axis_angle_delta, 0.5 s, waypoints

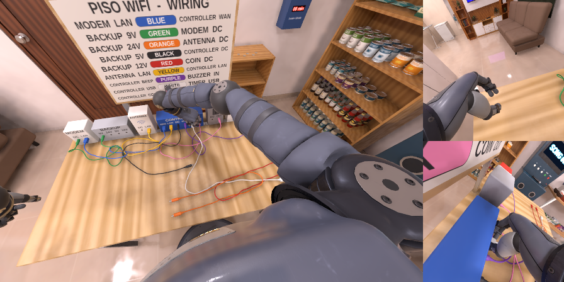R 629 -166 55, 6 -2 -100, -30 -95 1, 10, tips 13 35 124, 23 59 126, 5 61 125, -10 43 56, -22 41 51. L 443 419 175, 35 -4 -93, -11 -99 0, 22, tips 14 -28 124, 23 -65 125, 7 -66 125, -10 -40 66, -22 -39 59. Base. Head -26 54. Camera 114 -31 621, 53 -25 -81, -44 -90 0

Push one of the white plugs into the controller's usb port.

right position: 0.8 -0.1 0.0; rotation: -0.17 -0.67 -0.72 2.5; gripper: 0.0; thumb: 0.7 2.7 -1.1; index: -0.2 -1.5 -0.6; middle: 0.0 -1.3 -0.6; ring: 0.0 0.0 0.0; little: 0.1 -0.1 0.1
left position: 0.1 0.0 0.0; rotation: 0.17 0.98 0.08 0.1; thumb: 0.0 0.0 0.0; index: 0.0 0.0 0.0; middle: 0.0 0.0 0.0; ring: 0.0 0.0 0.0; little: 0.0 0.0 -0.1
base: 0.0 0.0 0.0
